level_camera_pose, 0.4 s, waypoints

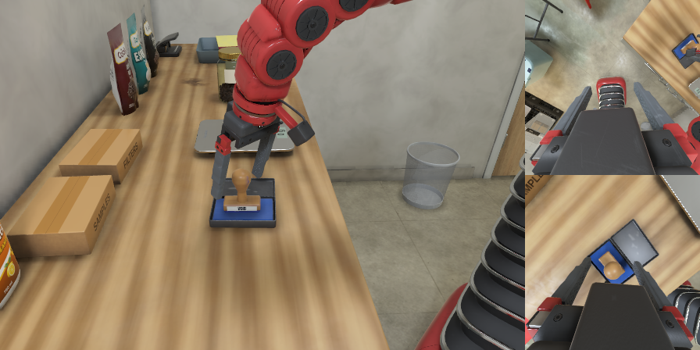R -39 346 553, -21 96 20, 70 0 71, 80. L 268 46 313, 0 100 0, -73 0 68, 80. Camera 415, 0 52 85, 100 0 0
R490587388479596520570500571080 L567512328500600500427500568080

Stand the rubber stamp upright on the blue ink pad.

R493569386479596520570500571080
